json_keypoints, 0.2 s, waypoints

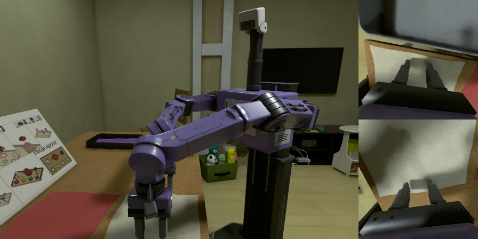R 578 104 26, 3 5 -100, 85 -53 0, 45. L 681 271 25, 3 6 -100, 85 -53 0, 42. Base. Camera 823 657 410, -48 -85 -22, -87 50 -1
{"right": {"points": [574.9, 99.0, 146.0, 550.5, 121.6, 26.2, 605.5, 87.3, 26.1]}, "left": {"points": [677.3, 264.2, 145.1, 707.6, 254.8, 25.3, 654.6, 287.8, 25.5]}, "base": [0.0, 0.0, 0.000]}

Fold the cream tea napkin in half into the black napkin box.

{"right": {"points": [574.8, 99.1, 132.8, 550.6, 121.8, 13.0, 605.7, 87.4, 12.9]}, "left": {"points": [677.1, 264.2, 131.9, 707.7, 255.0, 12.1, 654.8, 288.0, 12.2]}}
